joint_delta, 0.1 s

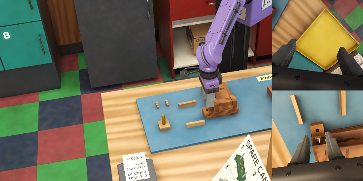R joints 145 18 -60 97 44 -62 -120, 312 -634 971, 0 0 -100, -86 51 0, 36. L joints 144 -12 49 64 12 -101 80, 478 -79 1149, 0 0 -100, 0 100 0, 94. Torso joints 734. Base. Camera 1167 -1580 2114, -62 45 -65, 65 76 -9

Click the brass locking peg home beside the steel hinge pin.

R516545463428488441509500 L499497500496501498502500 B500500500
